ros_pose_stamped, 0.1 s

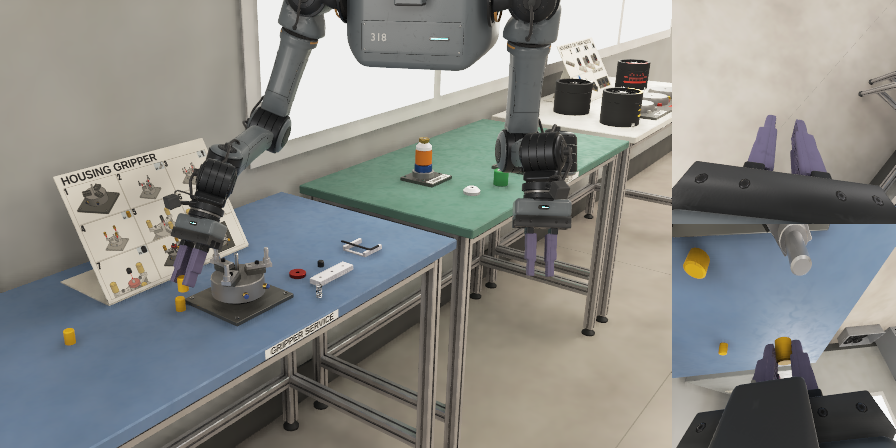R 538 -328 119, 55 -11 -83, 19 98 0, 20. L 427 331 189, 42 9 -90, 22 -98 0, 22. Base. Camera 1638 402 727, -87 -33 -36, -35 94 -1
right_pose: {position: {x: 0.5383, y: -0.3279, z: 0.1193}, orientation: {x: 0.091, y: 0.951, z: -0.028, w: 0.294}}
right_gripper: {position: 0.0197}
left_pose: {position: {x: 0.4269, y: 0.3312, z: 0.1885}, orientation: {x: -0.970, y: -0.106, z: -0.219, w: 0.024}}
left_gripper: {position: 0.0215}
base: {forward: 0.0000, left: 0.0000, turn_left: 0.000}

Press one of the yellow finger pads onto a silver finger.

right_pose: {position: {x: 0.4972, y: -0.3116, z: 0.1413}, orientation: {x: 0.066, y: 0.953, z: -0.020, w: 0.295}}
right_gripper: {position: 0.0002}
left_pose: {position: {x: 0.4270, y: 0.3309, z: 0.1885}, orientation: {x: -0.970, y: -0.107, z: -0.218, w: 0.025}}
